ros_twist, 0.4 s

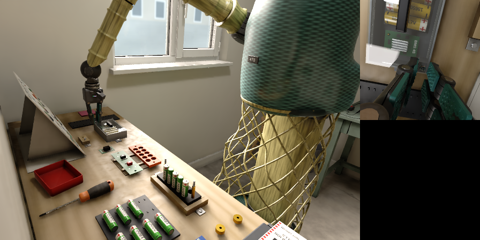R 794 -350 57, 0 0 -100, 99 15 0, 17. Base. Camera 873 728 484, -41 -83 -38, -91 42 6

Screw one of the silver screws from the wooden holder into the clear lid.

twist: {linear: {x: 0.025, y: 0.017, z: 0.001}, angular: {x: -0.02, y: 0.00, z: 2.25}}
gripper: {position: 0.017}
cmd_vel: {linear: {x: 0.000, y: 0.000}, angular: {z: 0.000}}
